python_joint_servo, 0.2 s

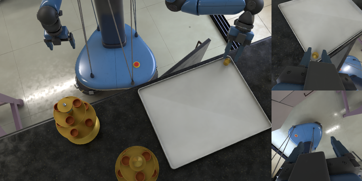R joints 2 -30 140 0 -109 -2, 240 -220 -1, 0 0 -100, 0 -100 0, 94. L joints 64 12 104 43 -108 -71, 393 528 68, 59 -26 -76, -40 -92 0, 37. Torso joints 639. Base. Camera 910 74 1062, -37 3 -93, 8 100 0
right.servo_j([0.026, -0.531, 2.442, 0.000, -1.911, -0.026])
right.gripper.move(0.094)
left.servo_j([1.117, 0.204, 1.812, 0.744, -1.882, -1.242])
left.gripper.move(0.037)
torso.move(0.639)
base.move(0.000, 0.000, 0.000)

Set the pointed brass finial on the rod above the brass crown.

left.servo_j([1.117, 0.201, 1.803, 0.741, -1.873, -1.250])
